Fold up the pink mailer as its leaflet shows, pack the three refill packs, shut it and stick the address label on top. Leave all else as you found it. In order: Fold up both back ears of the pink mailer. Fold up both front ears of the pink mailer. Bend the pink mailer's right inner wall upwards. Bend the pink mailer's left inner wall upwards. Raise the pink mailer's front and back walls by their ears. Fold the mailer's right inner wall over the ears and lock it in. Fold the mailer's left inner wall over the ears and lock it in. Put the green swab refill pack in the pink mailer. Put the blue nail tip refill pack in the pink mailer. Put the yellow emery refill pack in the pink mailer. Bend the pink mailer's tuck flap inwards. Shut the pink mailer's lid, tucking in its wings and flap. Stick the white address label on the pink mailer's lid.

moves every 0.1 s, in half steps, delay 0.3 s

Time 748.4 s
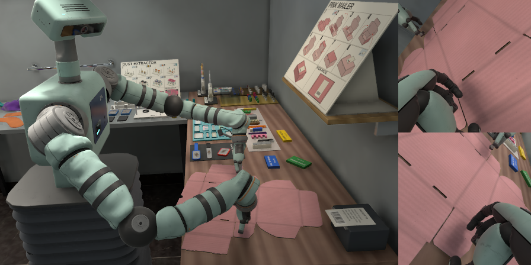C523 R523666446493598480532521593029t513511591i513568591m505537563e457619398 L528666533501598521505479598029t513489590i513432592m505463562e465606573

R509502504500492500500 L489502506500494500500
R526502509500484500500i499501501 L479502513502484501500
R543502516500476500500i499502501 L471502518502476501500
R548502521500472500500 L464502517500472500500
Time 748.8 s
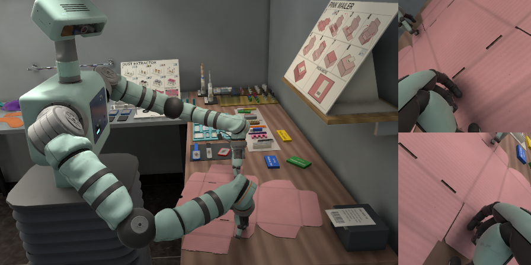C523 R522670445492597477532524592028t513511591i514566590m505537563e456620398 L527670533502597524506476597028t513489590i513433591m505463562e465607571

R543500521498472499500i499503502 L462500516500472500500
R526494516498482499500i499504502 L476496511i499498501
R508488506i499504502 L491488505497494501500
R502472501505500498500i499504502 L507472499494498499500
